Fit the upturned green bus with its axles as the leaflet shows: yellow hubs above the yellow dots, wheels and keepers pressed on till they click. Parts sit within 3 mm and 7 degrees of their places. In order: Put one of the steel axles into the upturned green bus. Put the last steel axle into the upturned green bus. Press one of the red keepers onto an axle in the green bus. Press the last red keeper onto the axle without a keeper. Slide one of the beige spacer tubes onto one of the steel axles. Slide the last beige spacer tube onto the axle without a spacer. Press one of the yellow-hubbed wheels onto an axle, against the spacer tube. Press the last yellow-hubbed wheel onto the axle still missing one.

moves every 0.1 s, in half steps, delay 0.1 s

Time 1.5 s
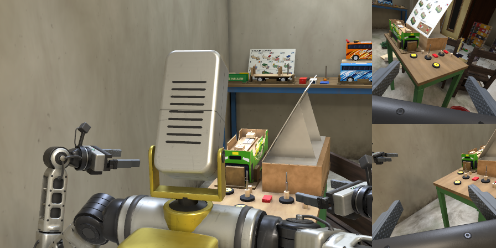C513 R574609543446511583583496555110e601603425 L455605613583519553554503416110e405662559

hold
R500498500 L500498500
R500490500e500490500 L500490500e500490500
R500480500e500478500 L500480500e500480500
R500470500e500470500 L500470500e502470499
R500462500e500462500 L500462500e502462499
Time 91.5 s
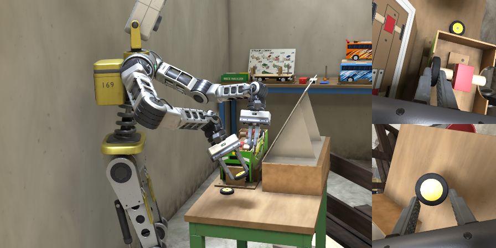C513 R542638674552578465415550485049e471580638 L559630726483590460406497533011e515588797

R505444561530550443500
R502448563537548442500
R499452566541544441500
R494456569544538442500
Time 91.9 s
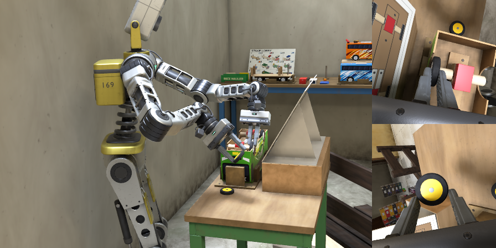C513 R543625688569561460447579530049e474594646 L559630726483590460406497533011e515588797

R491462573548536445500e513572559
R489468576552532445500
R485474578555528446500
R482480580557524449500e481572578
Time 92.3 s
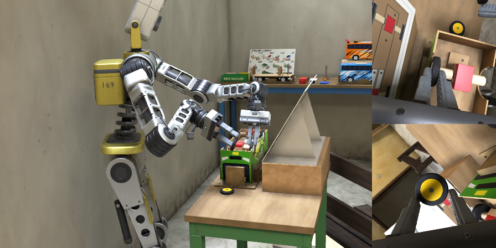C513 R541618703579546460488576564049e476606657 L559630726483590460406497533011e515588797

R478486582559520453500e476564581
R474496587559518454500e474554578
R471504586557514458500e472544574
R474512578550510466500e471532561
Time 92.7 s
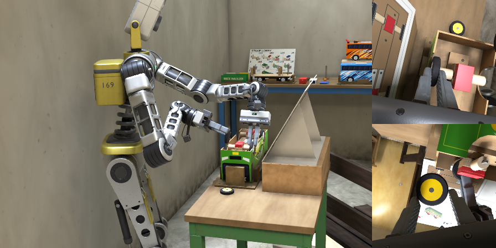C513 R535615724588531464526531591049e469623679 L559630726483590460406497533011e515588797

R478516564541506475500e477520546
R488514541526504486500e492510527
R496510518513502495500e505502509
R501506506506500499500e506500499
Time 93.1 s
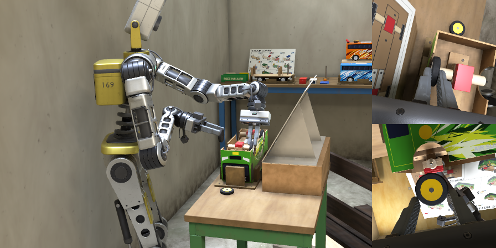C513 R530618735591526468533502594049e467626686 L559630726483590460406497533011e515588797

hold
hold
hold
R499514498
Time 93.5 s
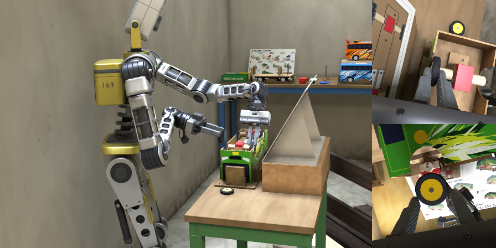C513 R531619736591526468533500594049e467626686 L559630726483590460406497533011e515588797

R501530497
R508542494500498504500e482500487
R516544491501496506500e475500488
R521528493e486498491
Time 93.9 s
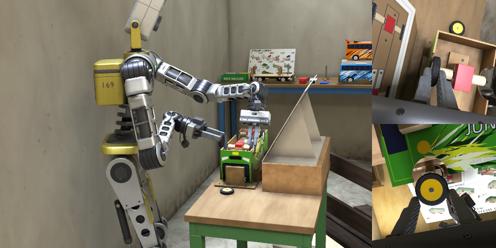C513 R531625735591527469533500595049e465626684 L559630726483590460406497533011e515588797

R523510492
R518502495
R510500497
hold
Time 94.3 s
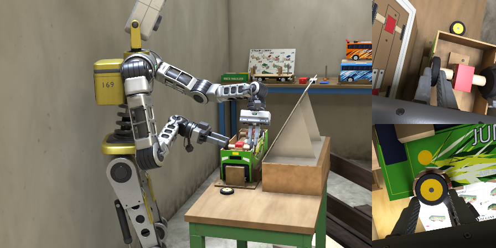C513 R536629734591529470531500595049e464625683 L559630726483590460405497532011e515588797

hold
R502498499500500500510
R502498499500500500509
hold
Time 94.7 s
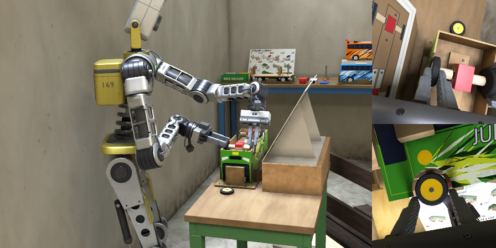C513 R536628734591529470531500595059e464625683 L559630726483590460405497532011e515588797

hold
Re509498495
Re522494490
Re530490488
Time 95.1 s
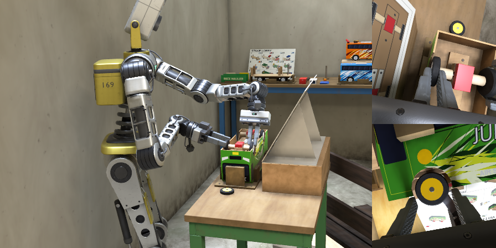C513 R536628734591529470531500595058e465625682 L559630726483590460406497533011e515588797

R498500501e525492491
R490500503e504500500
R482504505e485506506
R473520510 L500498500499500498500
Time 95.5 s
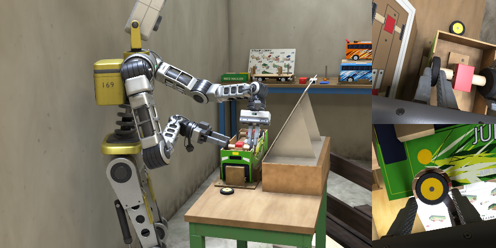C513 R535628734591529470531500595058e468624681 L559630726483590460406497533011e515588797

R473532510
R488528504 L498500501501500497500
R500518500 L498500501500500496500
R502508499 L500500500499500498500
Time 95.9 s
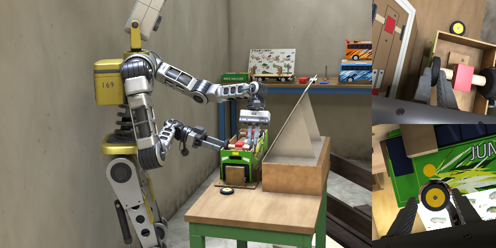C513 R531634735591529470531500595058e465625682 L558630726485591460405499533011e515589799

hold
hold
R502500499500500500460
R500500500500500500460
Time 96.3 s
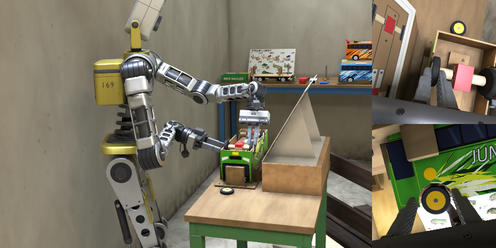C513 R531635735591529470531500595058e465625682 L558630726485590460405499533011e515589799

R500500500500500500460
R500500500500500500481
hold
hold
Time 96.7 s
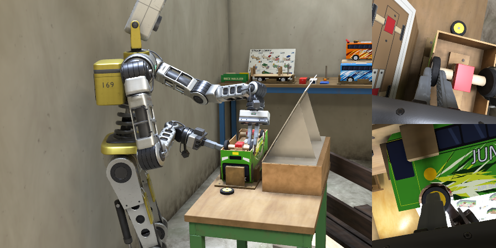C513 R531635735591529470531500595000e465625682 L558630726485590460405499533011e515589799

hold
R504500498
R508502498
R510502497
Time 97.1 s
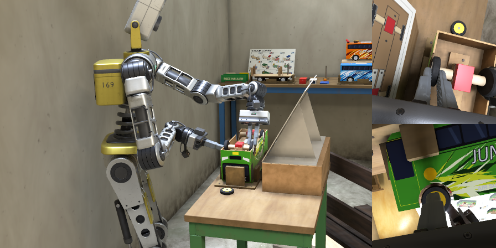C513 R532635735591529470531500595000e465625682 L558630726486590460405499533011e515589799

R510502497 L498500501
R512500496 L494502501502502504500
R515498494 L488504502502502508500
R520498491499502498500 L481506503503504510500
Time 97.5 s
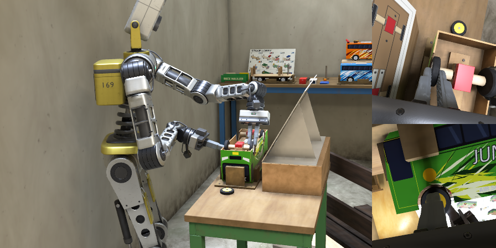C513 R533635735591529470531500595000e466624681 L559630726486590460405499533011e515589798

R526496488 L475508504505504513500
R531496486 L469510505506506515500
R533496485 L466512505507506517500
R534496484 L466512505
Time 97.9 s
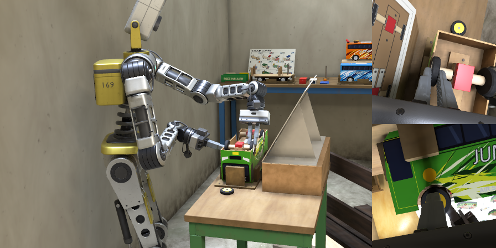C513 R534635735591530470531500595000e466624681 L559630727485591460405499532011e515589798

R531496486 L468512504
R522496490 L474508503504506512500
R511498494e510496497 L483506502501504506500
R502498499499500498500e508498498 L492502502499502503500
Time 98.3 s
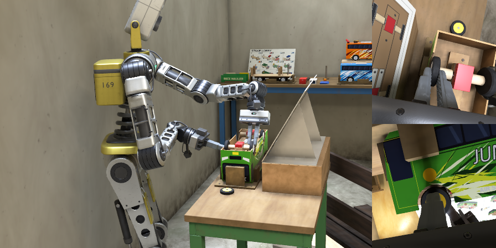C513 R533635735591529469532500595000e466624681 L558630726485590460405498533011e515589798

R496500502 L500500500499500498500
R496500502 L502500499
R496500502
hold
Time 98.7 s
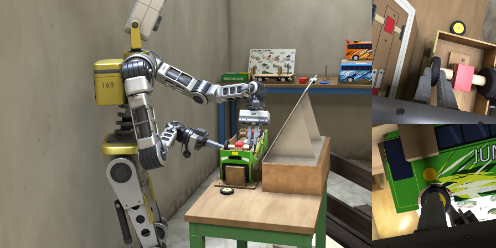C513 R533635735591528470532500595000e466625682 L558630726485590460405499533011e515589799

hold
R500500500500500500526 L500500500500500500520
hold
hold
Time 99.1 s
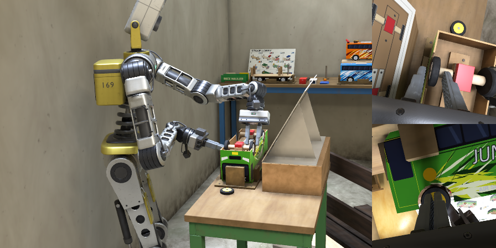C513 R533635735591529470532500595026e466625682 L558630726485590460405499533031e515589799

hold
hold
Re518494495
Re532490492
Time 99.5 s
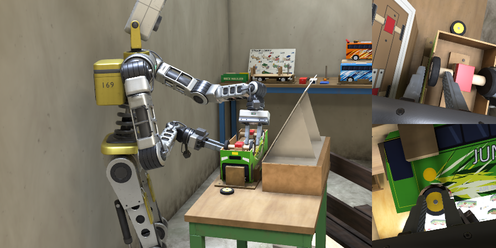C513 R532635735591529470532500595026e468624681 L558630726485590460405499533031e515589799

R498500501e532490492 L500498500
R492500502e517496498 L502492504
R485496506 L504484507
R473490510 L505472513
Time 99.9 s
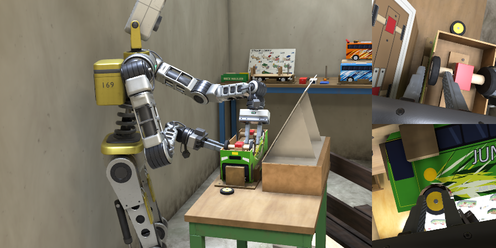C513 R531634736591529470532501595026e472623681 L559628727485590460406499533031e516589799

R463490511499498503500e499502507 L506460520e506496511
R471504502489492517500 L511460528494498501500
R484522488476486536500e491494482 L515470537486494503500
R490536478463476549500e467496472 L520476562484498504500
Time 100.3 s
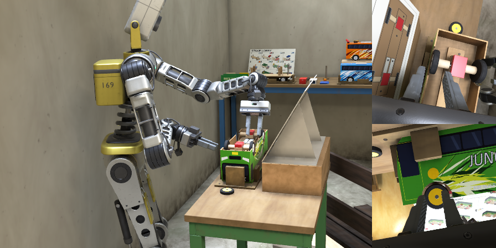C513 R525635735588538472525513596026e470623680 L561620733485588455405500531031e517589805

R491540475453464557500e456496469 L525480589486504503500
R489538476451452556500e479486461 L530492606494508501500
R487534480453444552500 L533506612504508500500
R489526483455438547500 L539512611511504499500
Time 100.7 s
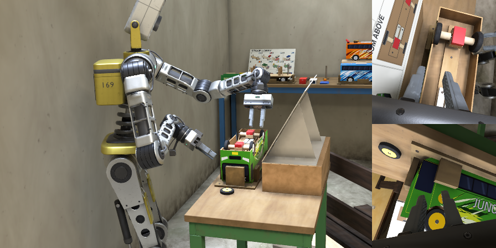C513 R523643731576561480486546588026e465621674 L566618753483585451406501534031e517590816

R485522485455434543500 L542510607512500498500
R483518486457430539500 L539508593512498496500
R483514486460426535500 L532506572510496497500
R485512485461424532500e538446452 L521506543508496498500
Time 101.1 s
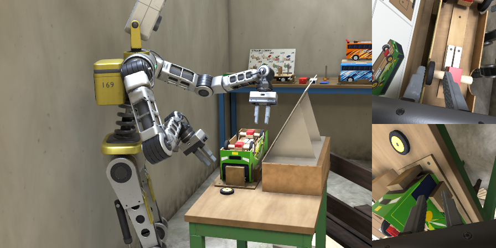C513 R520647728561579492433557548026e472613663 L575620774485589458406500534031e519586826

R486510483463422529500e536442458 L511504521
R485506481466418525500
R487506480467418522500 L501502502
R493504474467418520500 L500500500
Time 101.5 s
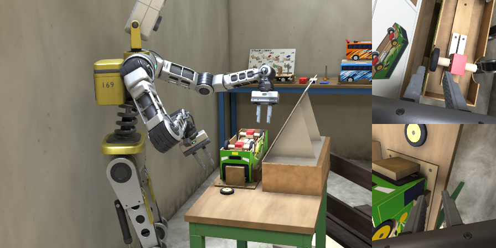C513 R516649723544590502413543475026e480597651 L577621779486591460406500533031e519584828

R496502468468416517500
R500502462470416516500
R507500453471416513500
R517500443472418511500
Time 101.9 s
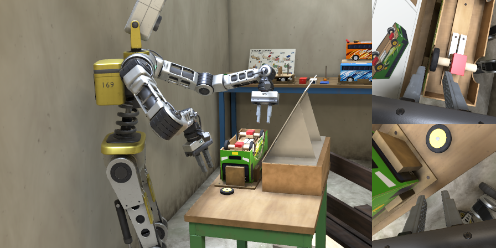C513 R516650714531595504445521419026e481584644 L577621779486591460406500533031e519584828

R526500434472422508500
R530500434478436505500
R530500441481452503500
R523502458487470500500
